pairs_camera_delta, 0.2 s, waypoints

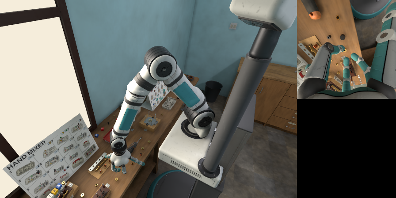R -148 385 900, -1 80 61, -22 59 -78, 27, tips 0 -21 147, 113 -37 129, 13 17 147, -13 17 147, -109 -35 132. Base. Camera 958, 2 -80 -60

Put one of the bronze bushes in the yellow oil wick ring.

position x=+2 y=-3 z=+2 rotation rx=-0.3 ry=-0.1 rz=+0.2 grip=+1 thumb thumb_x=+0 thumb_y=+0 thumb_z=+0 index index_x=-1 index_y=+0 index_z=+0 middle middle_x=+0 middle_y=+1 middle_z=+0 ring ring_x=+0 ring_y=+0 ring_z=+0 little little_x=-4 little_y=-1 little_z=-4 | base forward=-1 left=-37 turn_left=-0.2
